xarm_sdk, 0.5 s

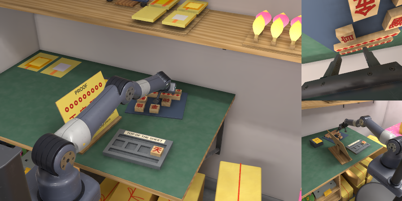R 887 -57 87, 69 16 -71, -23 97 0, 59. Base. Camera -640 -663 1109, 76 35 -55, 41 -91 0
arm.set_servo_cartesian([887.3, -56.9, 86.6, -179.9, 44.9, -166.7])
arm.set_gripper_position(455)
base.move(0.0, 0.0, 0.0)

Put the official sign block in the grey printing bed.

arm.set_servo_cartesian([887.8, -59.3, 57.3, -179.2, 44.9, -166.7])
base.move(-0.1, 0.1, 0.0)
